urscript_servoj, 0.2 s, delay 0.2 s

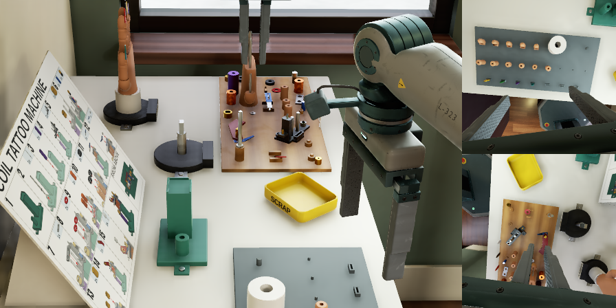R joints 69 63 -65 116 84 -99 -26, 520 -375 191, 0 0 -100, 97 -23 0, 22. L joints 73 42 -73 118 81 -101 73, 528 195 178, 0 0 -100, 0 -100 0, 128. Torso joints 754. Base. Camera 914 925 767, -23 -83 -50, -97 25 1
servoj([1.1980, 1.1077, -1.1362, 2.0327, 1.4615, -1.7311, -0.4567]) # right
rq_move(211) # right
servoj([1.2745, 0.7331, -1.2676, 2.0586, 1.4205, -1.7625, 1.2790]) # left
rq_move(0) # left
set_torso([0.754])
set_base([0.000, 0.000, 0.0000])

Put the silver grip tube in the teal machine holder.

servoj([1.1534, 0.9288, -1.1871, 1.9397, 1.3464, -1.6938, -0.3885]) # right
servoj([1.2746, 0.7339, -1.2671, 2.0616, 1.4210, -1.7625, 1.2810]) # left
set_base([0.000, 0.000, 0.0002])
